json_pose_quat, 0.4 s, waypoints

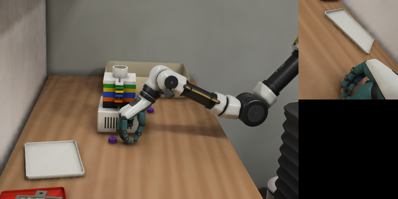R 641 -208 17, 0 0 -100, 99 16 0, 10, tips 15 35 123, 23 60 125, 6 59 125, -10 40 63, -21 39 56. Base. Camera 948 1263 623, -23 -93 -30, -97 22 5
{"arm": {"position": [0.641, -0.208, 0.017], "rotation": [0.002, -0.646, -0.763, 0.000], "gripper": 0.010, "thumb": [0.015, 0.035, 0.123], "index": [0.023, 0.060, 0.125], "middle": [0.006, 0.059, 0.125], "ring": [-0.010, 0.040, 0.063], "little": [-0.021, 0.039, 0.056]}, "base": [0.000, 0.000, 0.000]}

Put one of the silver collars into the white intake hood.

{"arm": {"position": [0.641, -0.208, 0.087], "rotation": [0.001, -0.646, -0.763, 0.000], "gripper": 0.000, "thumb": [0.015, 0.043, 0.121], "index": [0.023, 0.056, 0.123], "middle": [0.006, 0.056, 0.123], "ring": [-0.010, 0.040, 0.059], "little": [-0.021, 0.040, 0.053]}}
